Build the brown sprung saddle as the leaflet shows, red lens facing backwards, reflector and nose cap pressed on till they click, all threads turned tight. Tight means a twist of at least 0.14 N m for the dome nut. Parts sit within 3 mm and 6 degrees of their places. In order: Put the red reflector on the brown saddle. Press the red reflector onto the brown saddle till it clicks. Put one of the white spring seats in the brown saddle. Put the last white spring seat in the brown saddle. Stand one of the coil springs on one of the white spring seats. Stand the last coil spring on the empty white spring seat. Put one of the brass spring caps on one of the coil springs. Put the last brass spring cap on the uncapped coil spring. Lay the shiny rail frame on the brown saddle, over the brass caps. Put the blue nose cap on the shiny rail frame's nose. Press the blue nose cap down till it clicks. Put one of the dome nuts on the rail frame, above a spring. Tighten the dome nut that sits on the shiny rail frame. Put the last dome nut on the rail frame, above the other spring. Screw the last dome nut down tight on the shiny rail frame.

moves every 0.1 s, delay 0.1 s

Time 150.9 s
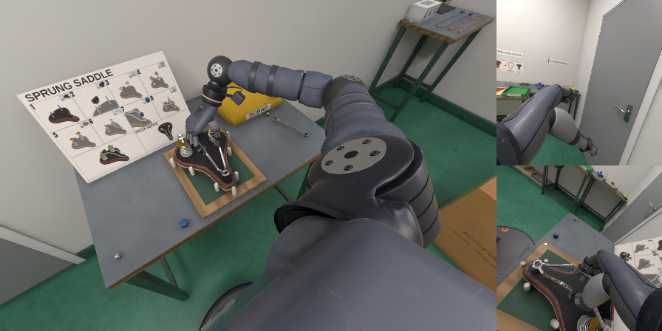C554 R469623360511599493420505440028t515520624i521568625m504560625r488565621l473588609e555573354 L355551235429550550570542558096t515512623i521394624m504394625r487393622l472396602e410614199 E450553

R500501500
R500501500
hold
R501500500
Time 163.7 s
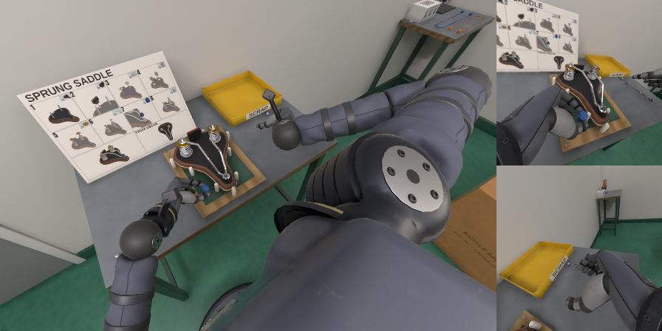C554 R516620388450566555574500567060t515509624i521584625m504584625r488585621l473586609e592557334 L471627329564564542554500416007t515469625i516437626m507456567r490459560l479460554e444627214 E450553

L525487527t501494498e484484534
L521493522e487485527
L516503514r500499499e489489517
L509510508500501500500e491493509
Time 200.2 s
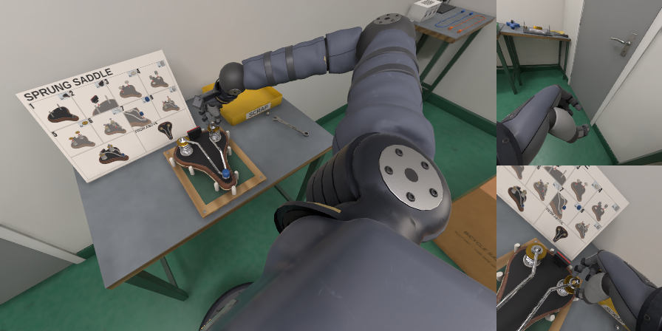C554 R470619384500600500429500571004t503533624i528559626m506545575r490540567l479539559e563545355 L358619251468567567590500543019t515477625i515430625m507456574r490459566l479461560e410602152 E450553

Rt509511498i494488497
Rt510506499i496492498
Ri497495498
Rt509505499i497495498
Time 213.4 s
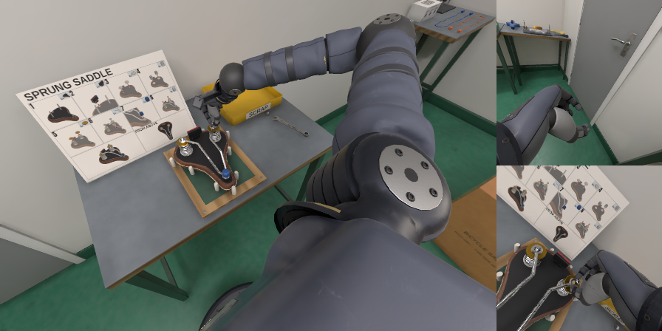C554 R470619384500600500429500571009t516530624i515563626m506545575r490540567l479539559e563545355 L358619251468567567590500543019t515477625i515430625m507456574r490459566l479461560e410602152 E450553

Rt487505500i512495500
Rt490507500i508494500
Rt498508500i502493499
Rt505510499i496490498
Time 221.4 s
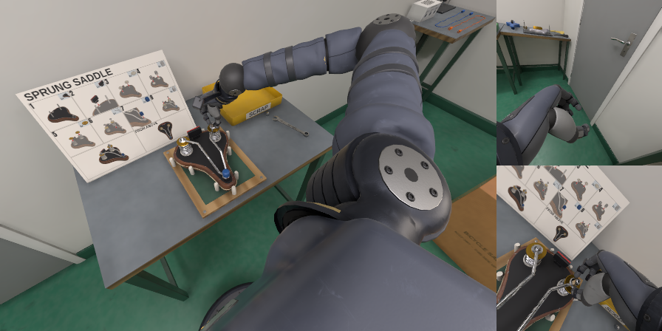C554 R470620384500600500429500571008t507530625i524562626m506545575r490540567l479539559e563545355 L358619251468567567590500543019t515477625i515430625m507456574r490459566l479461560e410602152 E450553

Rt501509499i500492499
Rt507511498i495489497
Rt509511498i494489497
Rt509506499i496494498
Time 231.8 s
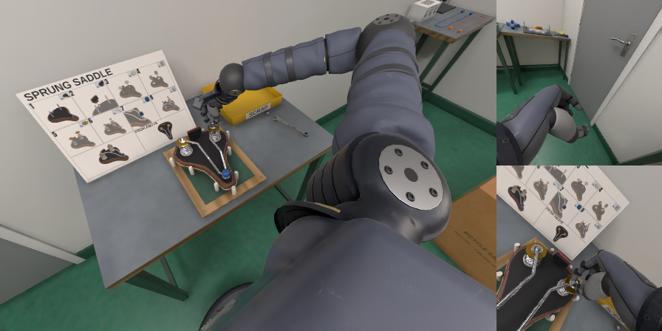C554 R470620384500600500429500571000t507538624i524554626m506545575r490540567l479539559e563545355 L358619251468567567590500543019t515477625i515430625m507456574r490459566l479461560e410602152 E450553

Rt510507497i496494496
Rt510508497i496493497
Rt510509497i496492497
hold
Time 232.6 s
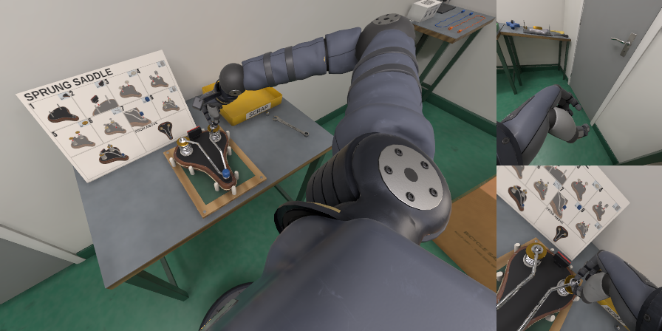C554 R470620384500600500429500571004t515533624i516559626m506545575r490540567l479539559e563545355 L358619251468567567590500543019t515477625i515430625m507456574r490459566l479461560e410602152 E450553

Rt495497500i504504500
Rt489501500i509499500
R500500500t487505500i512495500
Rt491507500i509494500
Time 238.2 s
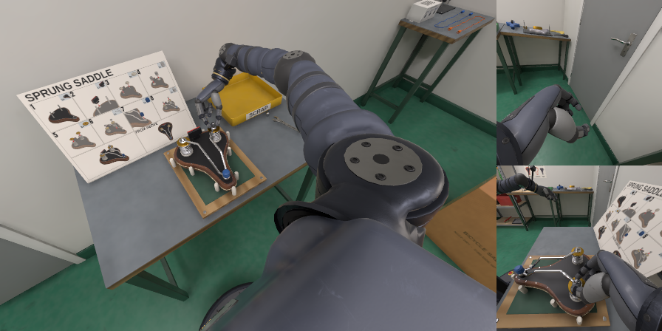C554 R469621385517582445404501470003t515534625i516559626m506544575r490540566l479539559e525563360 L358620251468567567590500543019t515477625i515430625m507456574r490459566l479461560e411602152 E450553

Rt503527488i505471486m500500497r500500497l500500498
Rt506542476i510458472
R501500500500504500500t507546471i510455467m500500497l501500497
R502500500500510500500i510454466m500500497r500500497
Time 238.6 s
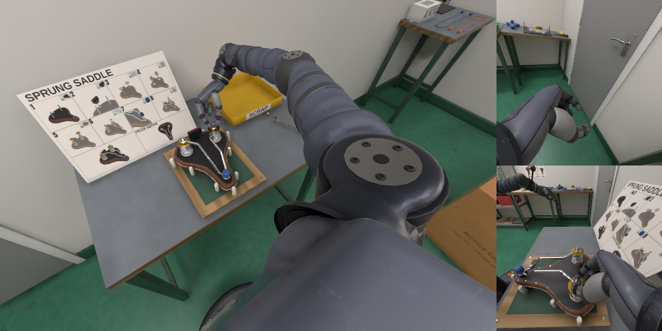C554 R470621385516582445404501472000t515536624i516558625m506544572r491540564l479539557e527563360 L358620251468567567590500543019t515477625i515430625m507456574r490459566l479461560e411602152 E450553

R502500500501515500500m500500497l501501498e535500500
R501500501501517500500i511453465m500500497r499500497l500500498
R501499501500517500500t510542473m500500497r499500497l500500498
R501499500500517500500t510540475i511450464m500500497l500500498
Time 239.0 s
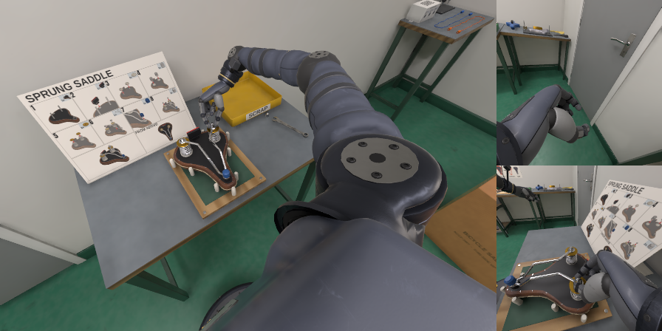C553 R470622385503582443400501496000t511540622i516560626m506544568r490540560l479540554e541563359 L358620251468567567590500543019t515477625i515430625m507456574r490459566l479461560e410602152 E450553

R501499500500517500500t511539475m500500497r500501497l500501498
R501499501500517500500
R501500501500517501500t513538476i511450463m500500497r500501498l500501498
R501500501501517501500
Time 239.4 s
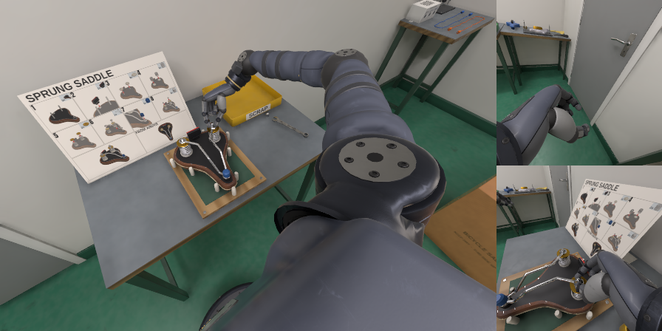C553 R470622385489582443402500520000t509542621i517560626m506544565r490541558l478541552e554561357 L358620252468567567590500543019t515477625i515430625m507456574r490459566l479461560e411602152 E450553

R501499502501517500500
R501500502500517500500t516537477i511450463m500501499r500501499l500501499
R501500502500517500500
R502500503501518500500t518536477r500501499
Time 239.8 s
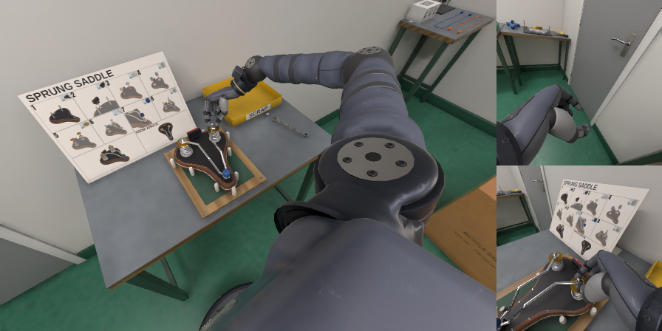C553 R470621385475582448410501544000t507542621i517560626m506545563r490542556l478542551e563558355 L358620252468567567590500543019t515477625i515430625m507456574r490459566l479461560e411602152 E450553

R502500503501518500500t519537477i511451465r500501499
R502500502500517500500
R502500503500513500500
R501500503501507500500
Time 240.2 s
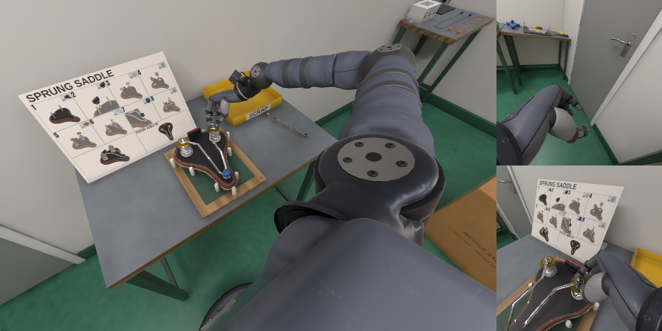C553 R470621384465582455422501563000t508542621i517560626m506545563r490543556l478542551e570556352 L358620252468567567590500543019t515477625i515430625m507456574r490459566l479461560e411602152 E450553

Rt520537476i511452466
hold
hold
hold
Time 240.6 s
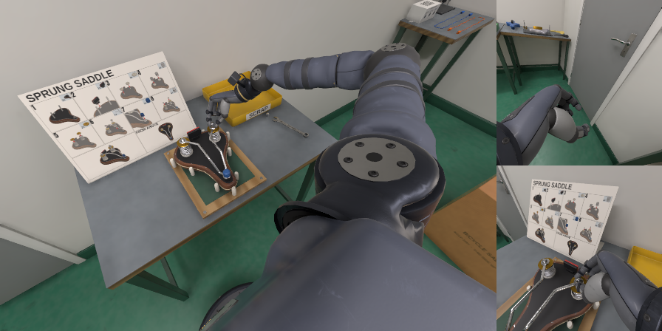C553 R470621384464582456423501564000t508542621i517560626m506545563r490543556l478542551e570555352 L358620252468567567590500543019t515477625i515430625m507456574r490459566l479461560e411602152 E450553

R500500500500500500500t521537476
hold
hold
hold
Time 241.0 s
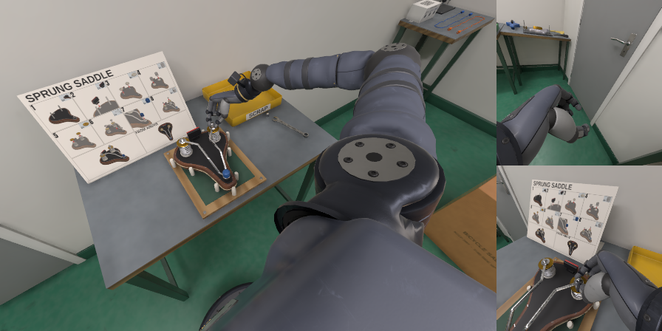C554 R470621384464582456423500564000t509542621i517560626m506545563r490543556l478542551e570555351 L358620251468567567590500543019t515477625i515430625m507456574r490459566l479461560e411602152 E450553

Rt514525488i505467484
Rt502504499i500494499
Rt500499500i500501500
Rt501498500i500503500
Rt501497499i500504499
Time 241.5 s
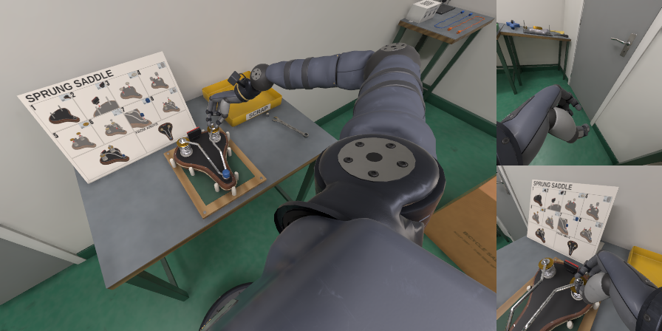C553 R470621384464582456423501564000t508539622i517563626m506545563r490543556l478542551e570555351 L358620251468567567590500543019t515477625i515430625m507456574r490459566l479461560e411602152 E450553

Rt502493500i499505499m500499502r500499502l500499501
Rt505490502i499505499m500499505r500497503l501497503
R500500500t505492503i499501500m500500506r500499505l500499504
Rm500500506r500499504l501498504
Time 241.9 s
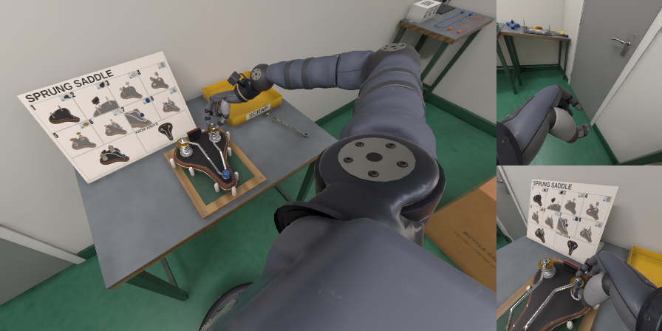C554 R470621384464582456423501564011t512530623i516568625m506544567r490540559l478540553e570555351 L358620251468567567590500543019t515477625i515430625m507456574r490459566l479461560e411602152 E450553

Rt502499501i499498500m500499506r500500506l501499505
hold
Rt501500500m500499503r500500504l500500504
Rm500500502l500500502
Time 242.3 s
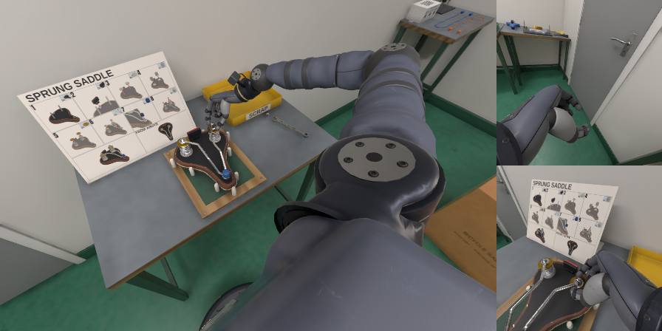C554 R470621384464582456423501564011t514529624i515566625m507543573r490540565l479539558e570555351 L358620251468567567590500543019t515477625i515430625m507456574r490459566l479461560e411602152 E450553

R500500501500498500500
R500499503500491500500
R500499504500486500500
R499499503500484500500
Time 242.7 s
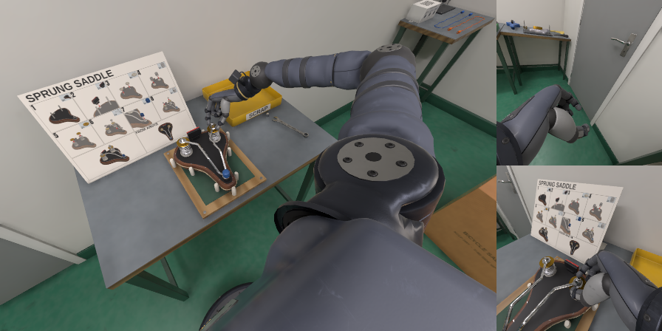C553 R470621385469582452416501555011t514528624i515566625m507543574r490540566l479539559e567557353 L358620251468567567590500543019t515477625i515430625m507456574r490459566l479461560e411602152 E450553

R498499502500483500500
R497499501500483500500
R497499500500483500500
R498500500500483500500
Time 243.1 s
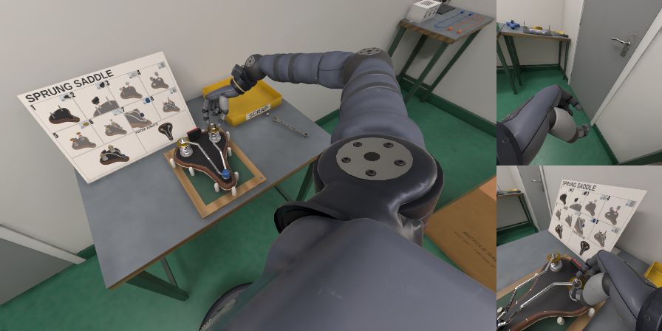C554 R470621385482582446405500532011t514528624i515566625m507543574r490540566l479539559e559560356 L358620251468567567590500543019t515477625i515430625m507456574r490459566l479461560e411602152 E450553

R498501501500483500500
R498502501500485500500
R498501500500488500500
hold
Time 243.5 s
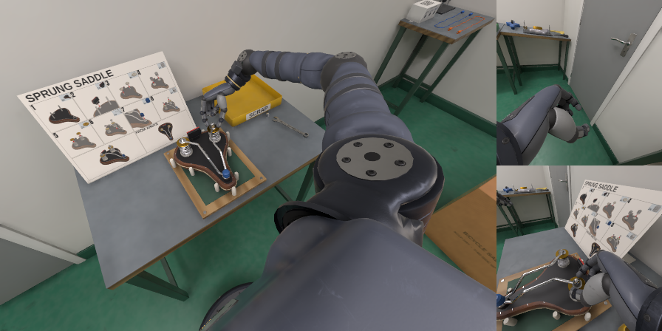C554 R470621385494582443401500510011t514528624i515566625m507543574r490540566l479539559e549563358 L358620251468567567590500543019t515477625i515430625m507456574r490459566l479461560e411602152 E450553

hold
hold
Rt500504500i500495500
hold
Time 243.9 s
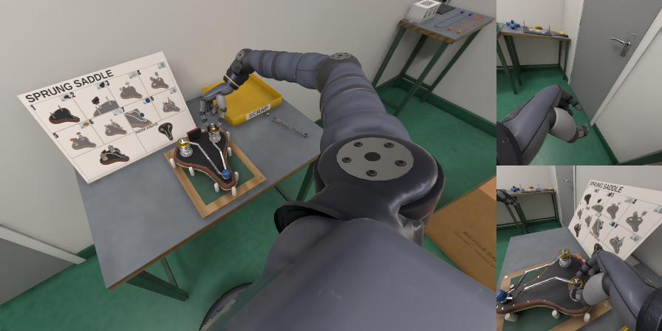C554 R469621386495582443400500509010t515529624i515565625m507543574r490540566l479539559e548563358 L358620251468567567590500543019t515477625i515430625m507456574r490459566l479461560e411602152 E450553

Rt500504500i500495500
Rt501504500i501495500
Ri501495500
Rt500504500i500499500
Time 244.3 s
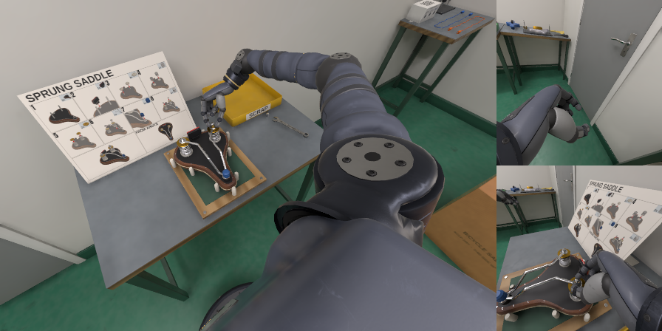C554 R469621386495582443400500509002t515534624i516560626m507543574r490540566l479539559e549563358 L358620251468567567590500543019t515477625i515430625m507456574r490459566l479461560e411602152 E450553

Rt500504500
Rt501514495i503483494m500500499r500500499l500500499
Rt504531485i507465482m500500497r500500497l500500498
Rt507544471i511453467l501500497
R501500500500502500500t507544471i510454466m500500497r500500497
R502500500500509500500t507545471i511453466m500500497r500500497l501501497
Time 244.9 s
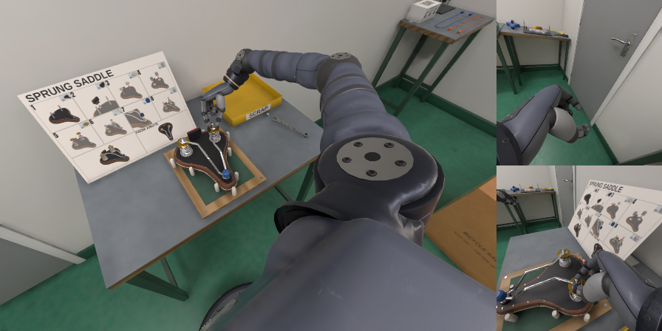C554 R470621385494582443401500510000t515538623i516559626m507543571r490540563l479539557e549563358 L358620251468567567590500543019t515477625i515430625m507456574r490459566l479461560e411602152 E450553

R501500500500515500500t507543472i511452465m500500497
R501500500500517500500t508542473m500500497r500500497l500500498e522491496
R501500501500517500500t509541473m500500497r500500497l500500498
R501500502500517500500
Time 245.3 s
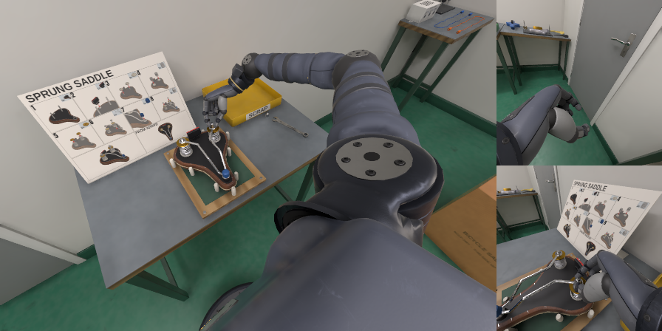C553 R470622385481582446405500533000t512540622i517560626m507544567r491540559l479539554e559560356 L358620252468567567590500543019t515477625i515430625m507456574r490459566l479461560e411602152 E450553

R501500502500517500500t511540474i511450464m500500497r499501498l500501498
R501500502500517499500
R501500503501518499500
R501500503501518500500t514538476m500501498r500501499l500501499
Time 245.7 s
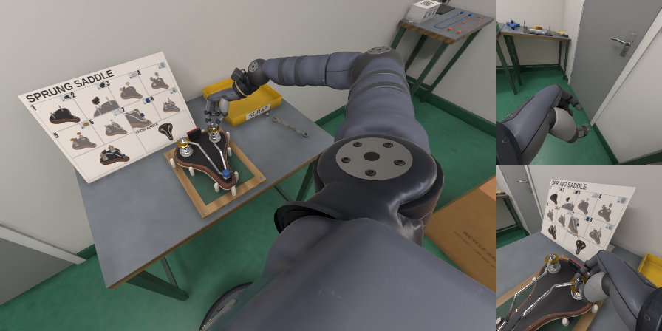C553 R470622385470582451416501554000t509542621i517561626m507544564r490541558l479540552e567557353 L358620252468567567590500543019t515477625i515430625m507456574r490459566l479461560e411602152 E450553

R501500503501518500500
R501500504501518500500
R501501504501518500500t518537476r500501499l500501499
R502501503500518500500
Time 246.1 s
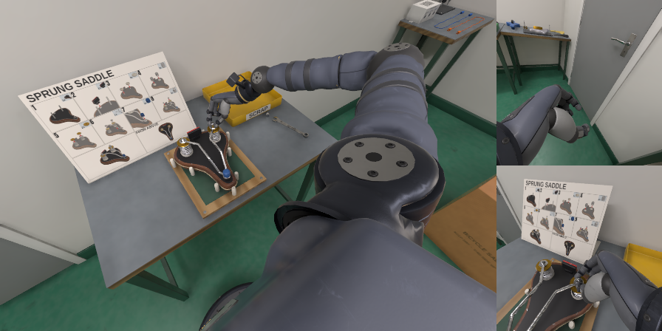C553 R470622385459582461432501574000t508543621i517560626m507545563r490542557l478541551e572554351 L358620252468567567590500543019t515477625i515430625m507456574r490459566l479461560e411602153 E450553

R501500503500515501500
Ri511451466
R501500505501503501500t519537476i511451464r500501500
hold
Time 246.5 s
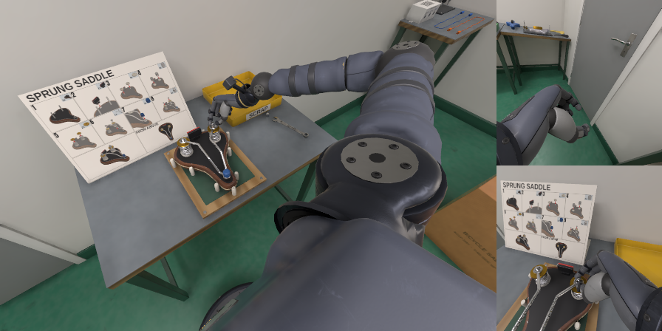C553 R470621384453582467442500582000t508542621i517560626m507545563r490543556l478542551e574554350 L358620252468567567590500543019t515477625i515430625m507456574r490459566l479461560e411602152 E450553

hold
R501500505500501500500t520537475i511451465
hold
Rt520537475i511452466
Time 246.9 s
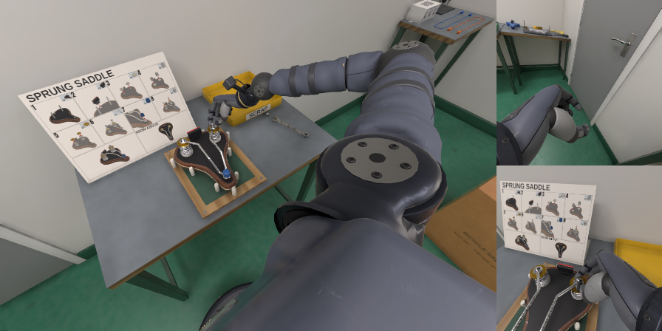C553 R470622384453582467442501582000t509542621i517560626m507545563r490543556l478542551e574554350 L358620252468567567590500543019t515477625i515430625m507456574r490459566l479461560e411602152 E450553

hold
R500501501500500500500
hold
hold
hold
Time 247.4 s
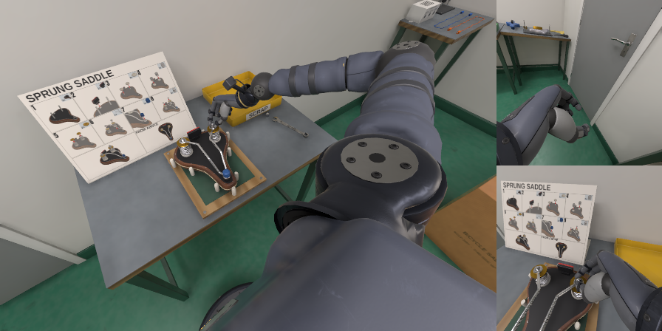C553 R470621384454582466442501581000t509543621i517561626m507545563r490543556l478542551e574554349 L358620252468567567590500543019t515477625i515430625m507456574r490459566l479461560e411602152 E450553

R500500500500500500500
hold
hold
hold
Rt517530483i508456473
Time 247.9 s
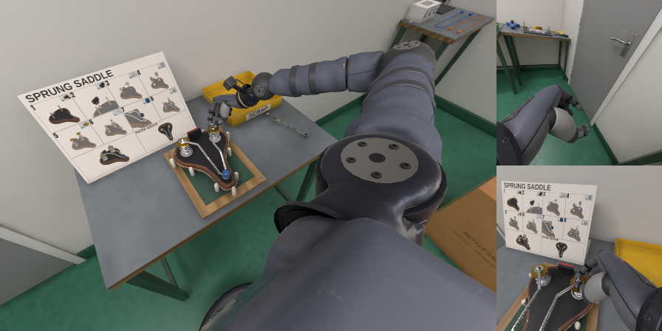C553 R470621384454582466442501581000t509543621i517561626m507545563r490543556l478542551e575553349 L358620251468567567590500543019t515477625i515430625m507456574r490459566l479461560e411602152 E450553

Rt508512496i502482494
Rt500499500i500501500
Rt500499500i499503500
Rt500498500i499504500
Rt501497500i500504500
Rt504490501i499504499m500499505r500500503l500499501
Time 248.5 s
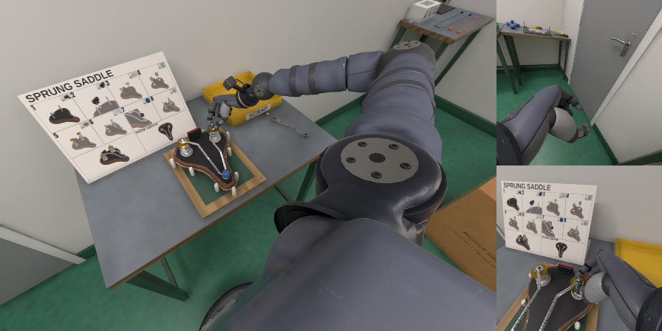C553 R470621384454582466442501581000t508539621i516565626m507545563r490543556l478542551e575553349 L358620251468567567590500543019t515477625i515430625m507456574r490459566l479461560e411602152 E450553

Rt507488502i499502499m500499506r500498506l501498505
Rt506491502i499499499m500500506r500499504l500498504
R500500500t503496502i499498500m500500506r500498505l501498506
Rm500500502r500499504
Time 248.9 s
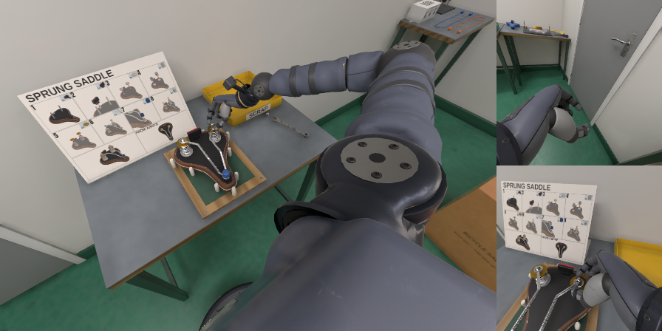C554 R470621384454582466442501581012t514528623i516567625m507544569r490542561l478540555e575553349 L358620251468567567590500543019t515477625i515430625m507456574r490459566l479461560e411602152 E450553

Rm499500502r500498503l501500504
Rm499500502r500500502l500500502
Rr500500502
Rm500500502
hold
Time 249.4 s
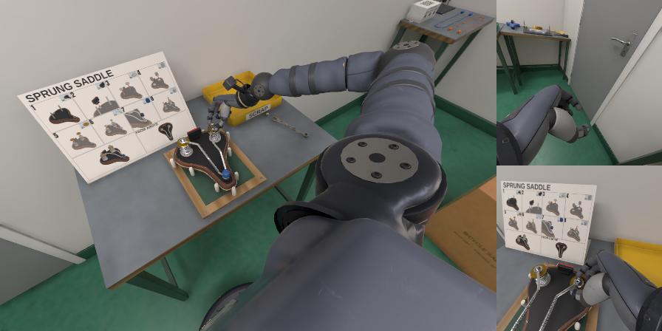C554 R470622384454582466442501581012t514528624i515566626m506543574r490540566l478539559e575553349 L358620251468567567590500543019t515477625i515430625m507456574r490459566l479461560e411602152 E450553

Rm500500501
hold
R500499503500495500500
R500499505500487499500
R499499505500482500500
R498499503500481500500
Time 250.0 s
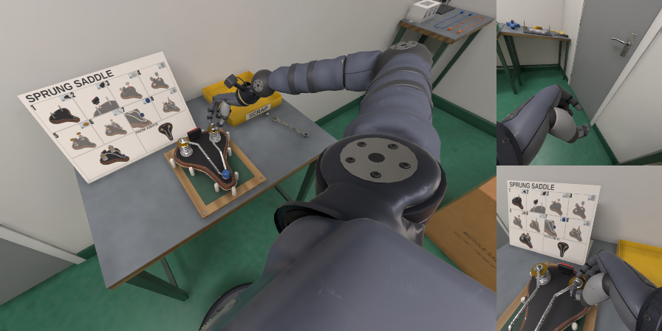C553 R470621385459582461432501574012t514528624i515566626m506543574r490540566l478539559e572555351 L358620252468567567590500543019t515477625i515430625m507456574r490459566l479461560e411602152 E450553

R498499501501481500500
R498499500501480501500
R499501501500481501500
R499502501500484500500
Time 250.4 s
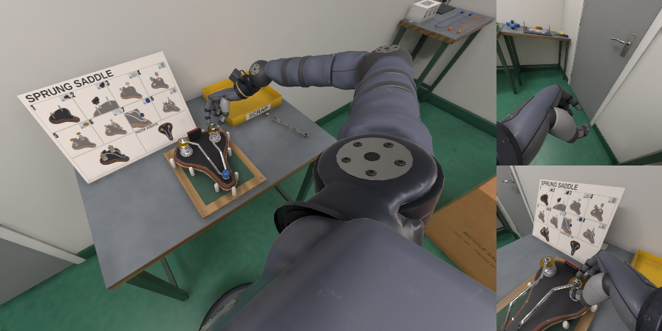C553 R470621385471582451414500551012t514528624i515566626m506543574r490540566l478539559e565558354 L358620251468567567590500543019t515477625i515430625m507456574r490459566l479461560e411602152 E450553

R499501501500490500500
R500500500500496500500
hold
hold
